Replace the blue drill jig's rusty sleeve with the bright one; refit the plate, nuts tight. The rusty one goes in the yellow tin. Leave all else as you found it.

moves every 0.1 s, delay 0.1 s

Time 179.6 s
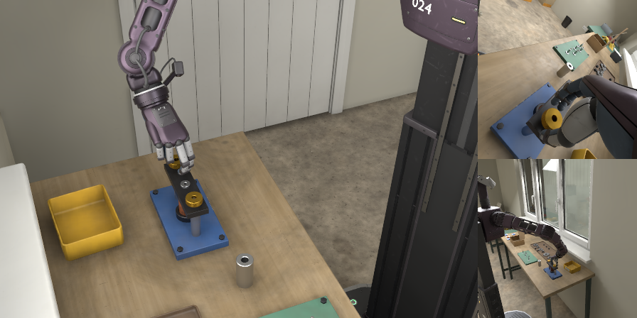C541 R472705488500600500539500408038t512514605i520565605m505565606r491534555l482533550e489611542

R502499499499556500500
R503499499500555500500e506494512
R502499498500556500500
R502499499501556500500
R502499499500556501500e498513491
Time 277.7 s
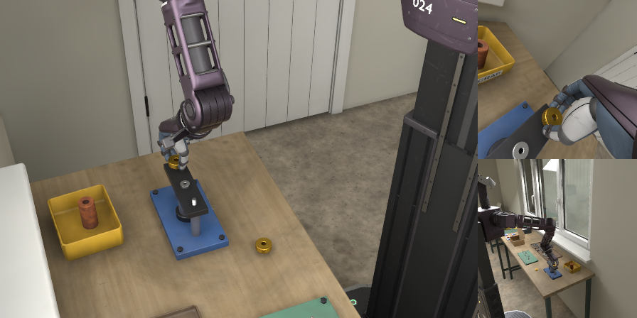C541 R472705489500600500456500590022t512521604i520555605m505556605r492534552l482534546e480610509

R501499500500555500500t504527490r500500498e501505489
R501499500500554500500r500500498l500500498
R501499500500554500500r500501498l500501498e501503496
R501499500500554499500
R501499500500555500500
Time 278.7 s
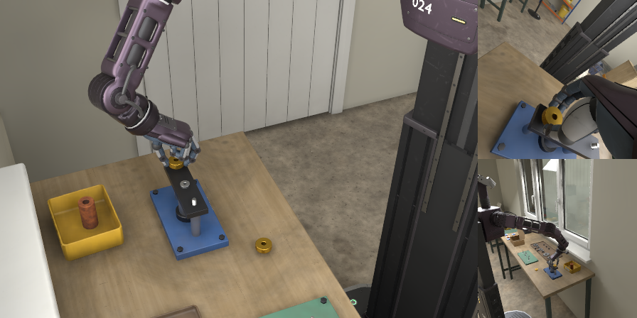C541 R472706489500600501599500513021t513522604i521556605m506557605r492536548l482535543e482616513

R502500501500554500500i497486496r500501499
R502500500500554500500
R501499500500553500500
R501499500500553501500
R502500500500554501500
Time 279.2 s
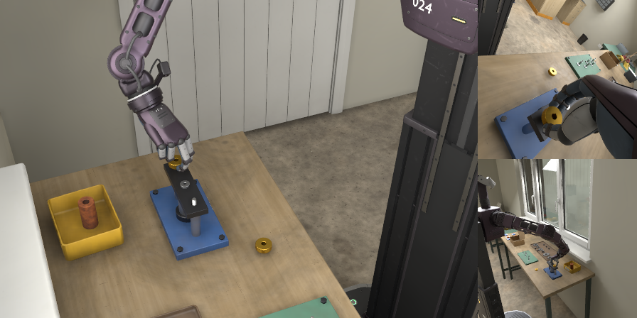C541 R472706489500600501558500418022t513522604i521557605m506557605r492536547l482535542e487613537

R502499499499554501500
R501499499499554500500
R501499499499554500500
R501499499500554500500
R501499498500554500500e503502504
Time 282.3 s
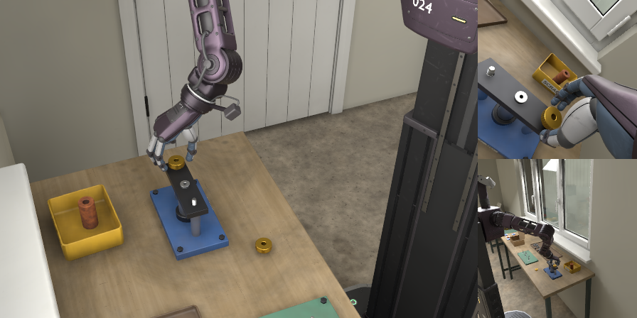C541 R472706489500600500413500451038t513514605i520565605m506565605r492534554l482533549e488610541

R501499499499443500500r500500501
R501499500500442500500
R501500501501442500500
R501500501501443500500
R501499500500443500500
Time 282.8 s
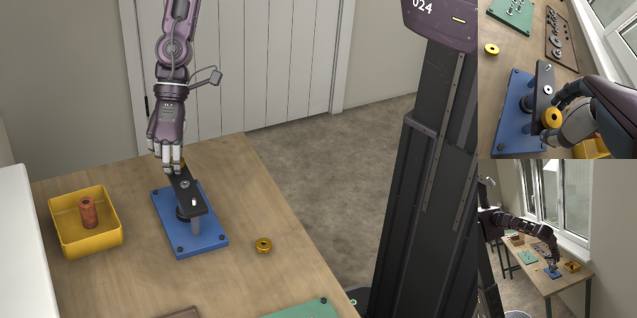C541 R472706489499600500509500400038t512514605i520565605m506565605r492534555l482533550e491611546

R501499499500443499500
R501499498500443499500e486512463
R501499498500443499500
R501499498501443500500
R502499499501443500500
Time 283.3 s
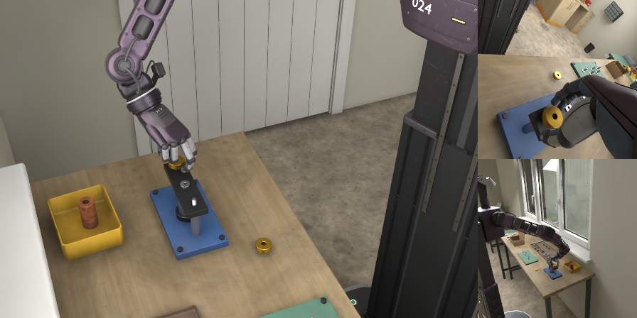C541 R472706489500600499590500457038t512514605i520565605m506565605r492534555l482533550e485617528

R502499499501443500500e492502458
R501499499501442500500e492493457
R500499499501442501500
R501499499501443501500e495491471
R502499500501443500500
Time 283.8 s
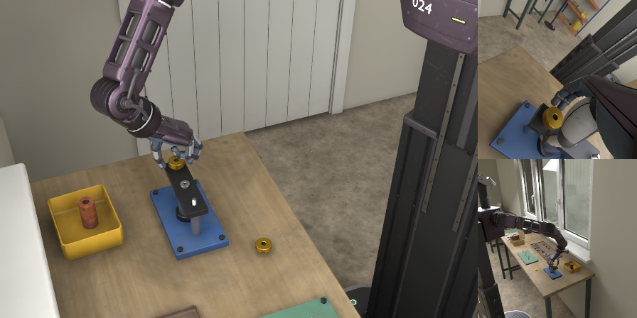C541 R472706489500600500582500557038t512514605i520565605m506565605r492534555l482533550e482615510

R501499500500442500500
R501499499500443500500
R502499499500444500500
R501499500500444501500
R501499500500444501500
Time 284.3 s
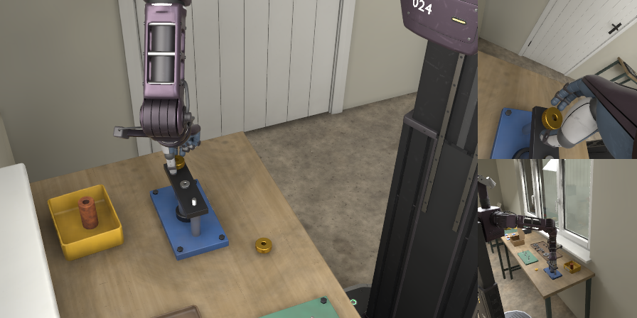C541 R472706489500600500491500600038t512514605i520565605m506565605r492534555l482533550e480610505

R501499500500444501500
R501500500500443500500e499495513
R501500499500452500500e500498519
R502499499500474501500
R501499500500492501500
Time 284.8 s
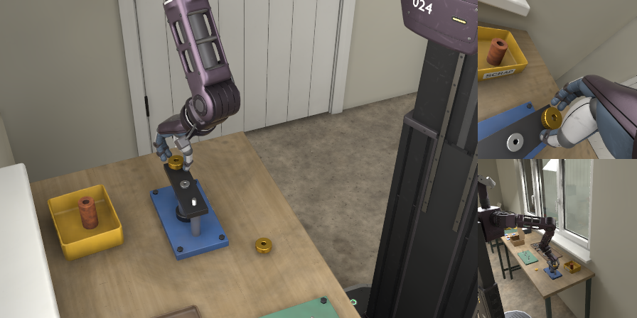C541 R472706489500600500419500559038t512514605i520565605m506565605r492534555l482533550e480607511

hold
hold
R501500499t500510500i500490500m500490500
Rt500512500i500488500m500488500
Rt500504499i499498499m500498499
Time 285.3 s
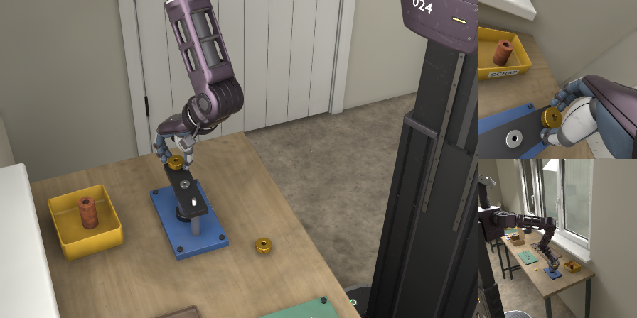C541 R472706489500600501419500559028t512519605i521559606m506560606r492534555l482533550e480607511

Rt501510497i499497499m499497498r500500499l500500499
Rt502520493i498492497m499492496r500500497l500500498
Rt503526491i499488497m499488496
R500499500500508500500m500489496r500500498l500500498
R500499501500528500500t502525491i498488496m500488496r500500498l501500498
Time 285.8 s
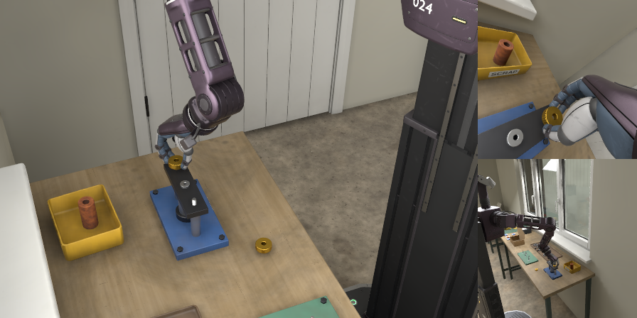C541 R472706489500600500420500559022t513522604i520557605m505557605r492534553l482533548e480608510

R500499501500546500500m500489496r500500498
R500499500500554500500i498489497r500500498l500500498
R501499500500555500500t504526490r500500498l500500498e501506491
R501499501500555500500e501503491
R501499500500555500500r500500498l500501498
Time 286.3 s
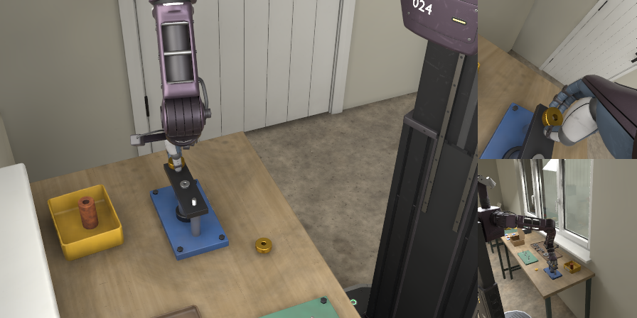C541 R472706489500600500501500600022t511522604i520556605m505557605r492534550l482533545e481611506

R501499500500555500500
R502499501500555500500e501505503
R502499501500555500500t505525491r499501499l500501499
R501499500500554500500
R501499500500555500500
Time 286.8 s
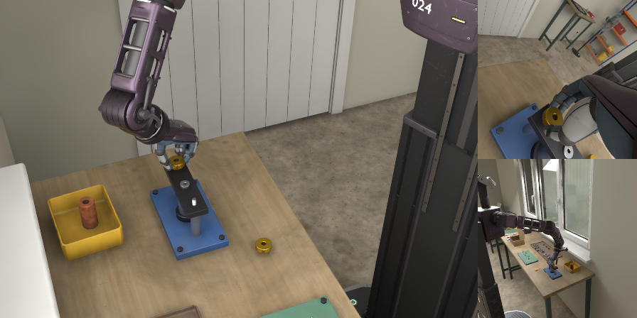C541 R472706489501600500585499553022t511522604i520556605m505557605r492534548l482535543e482615509

R502499500500554501500
R502499500500554501500i498488496r500501499
R501499500499555500500
R501499500499555500500
R501499500500554500500
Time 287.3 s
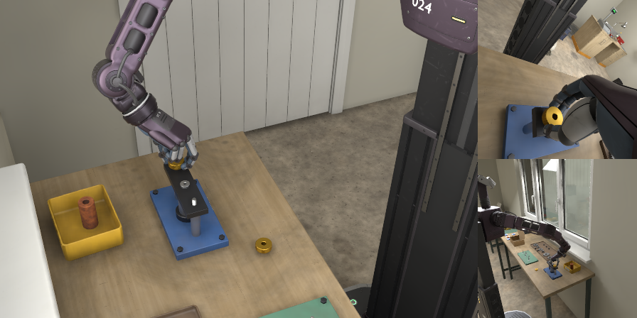C541 R472706489500600500594500466022t512522604i520557605m505557605r491535547l482535543e483616522

R501499499500554500500
R501499499500554501500
R501499499499554501500
R501499499499554500500
R501499499499554500500
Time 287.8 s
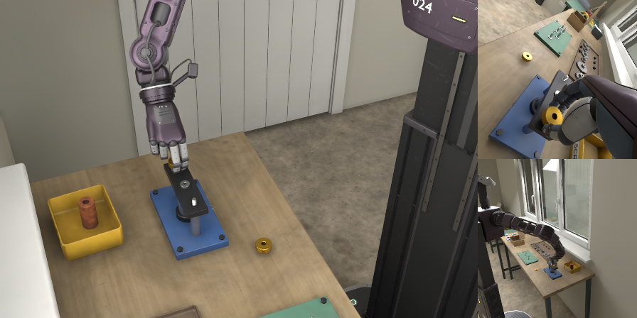C541 R472706489500600500514500401022t513522604i520557605m505557605r491535547l482535543e490610544

R501499499500554500500
R500499499500554500500e505499509
R500499498501555500500
R500499499501554501500
R500499499501554501500
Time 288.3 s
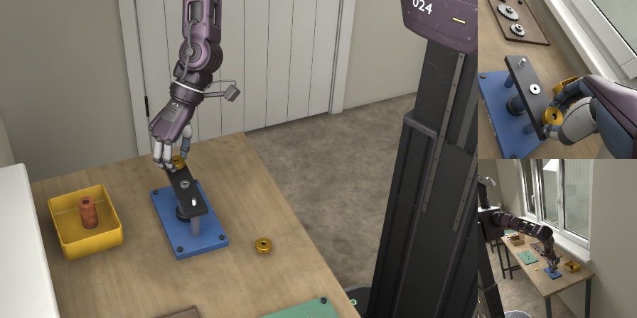C541 R472706489501600500431500428022t512522604i520556605m505557605r491535547l482535543e492610548

R500499499500554501500
R500499499500554500500e493518476
R500499499501554500500e491517469
R500499499501550500500
R501500499501538500500e489503470
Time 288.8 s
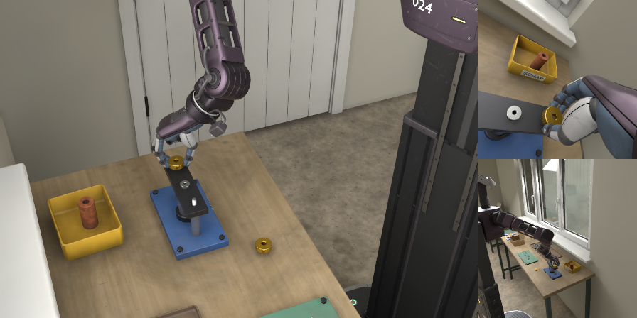C541 R472706489501600499403501526022t512522604i520556605m505557605r491535547l482535543e489620535

R501500499501527500500e484490465
R500499500501523501500e484484465
R499499500501523501500e488486469
R499499500500517500500t502524491r500501500e493490479
R500499500500508500500
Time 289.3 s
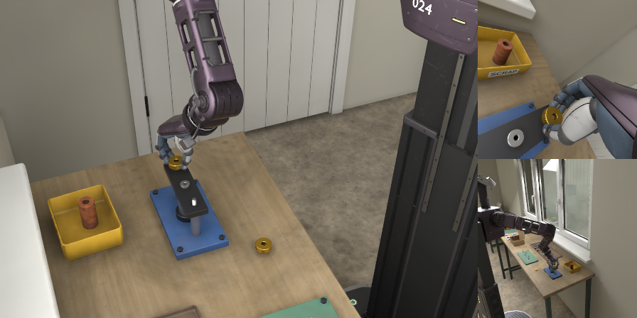C541 R472706489500600500422500562022t512523604i520557605m505557605r491535547l482535543e483615521

hold
hold
R500499500500499500500t502518494i499491497m500492497
R500499500500497500500t501505499i500497499m500498499
R500499500500493500500t500499500i500502500m500501500
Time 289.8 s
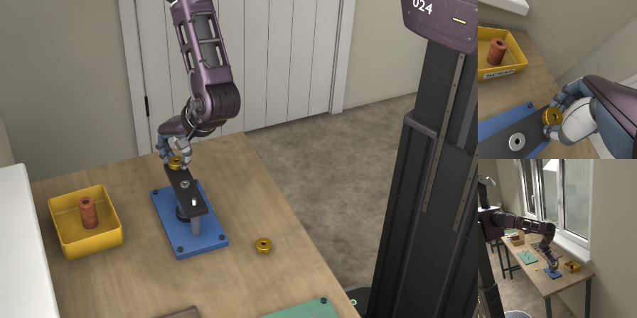C541 R472706489500600500423500564023t512521604i521556605m505557605r492536547l482535543e482614519

R501499500500487500500t500497500i500504500m500504500
R501500500500470500500t500495499i500506500m500506500
R501500500500453500500t500493500i500506500m500507500r500500503l501498502e508498536
R502499500500444500500m500504500r500499503l500498504e514499549
R501499501499442501500t501498500r500498506l500499503e516495549
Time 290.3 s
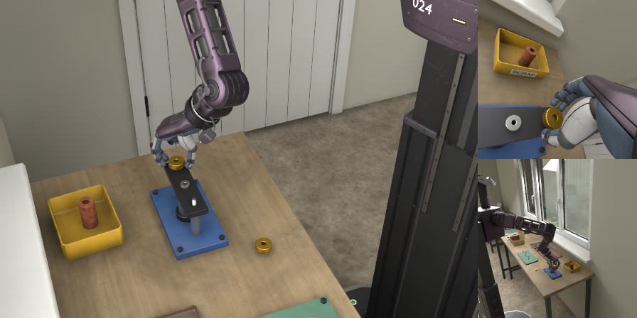C541 R472706489501600501400501508038t512513604i521564605m505565605r492536549l482533545e485613532

R501499500499443501500l500500505
R501499499499442501500t500501500r500500503
R501499499500442500500r500500502
R501499499500442500500
R501499499499443500500l500500501
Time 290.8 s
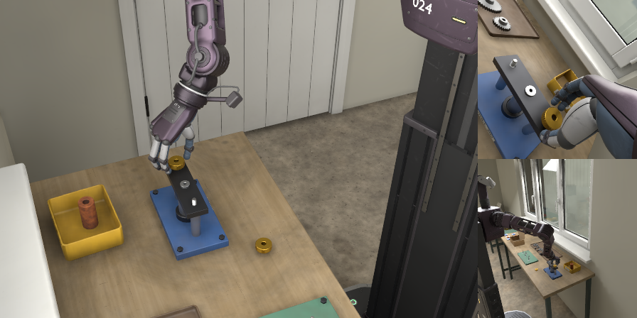C541 R472706489500600500435500424038t512514604i521564605m505565605r492534554l482533549e489608545

R501500501500442500500r500500501
R501500502501443500500
R501499501501443500500e494512484
R501499499500443500500
R500499498500443499500
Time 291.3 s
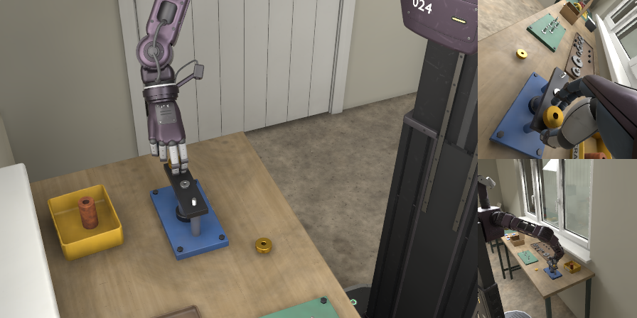C541 R472706489499600500543500410038t512514604i521564605m505565605r492534555l482533550e489613542

R501499498500443499500
R501499498500443500500
R501499499501443500500
R501499499501443500500e491504457
R502499498501444500500e491494457
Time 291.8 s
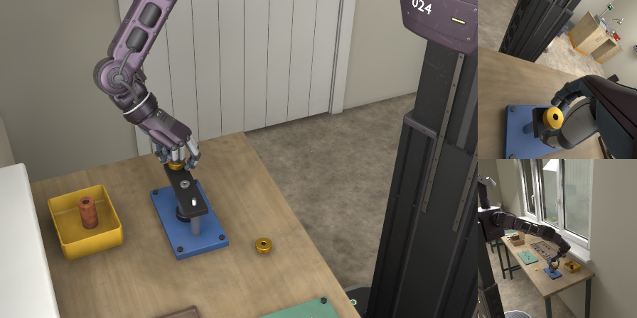C541 R472706489501600499600499492038t512514604i521564605m505565605r492534555l482533550e484619521

R501499498501443501500
R501499499501442501500e495490469
R501499500500443500500
R501499500500443500500
R501499499500442501500
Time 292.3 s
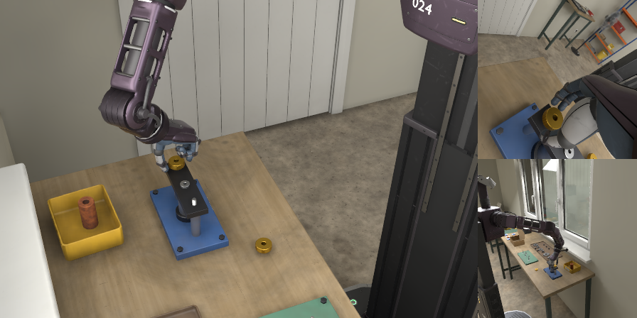C541 R472706489501600500557500582038t512514604i521564605m505565605r492534555l482533550e481614507

R501499499500443501500
R501499499500444501500
R501499500501444500500
R501499500500443500500
R501499500500443501500
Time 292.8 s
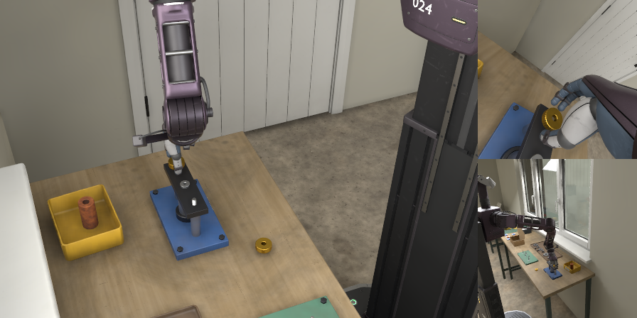C541 R472706489501600500457500590038t512514604i521564605m505565605r492534555l482533550e480609506

R502500500500448501500e499495517
R502500499500467500500
hold
R500499499
hold
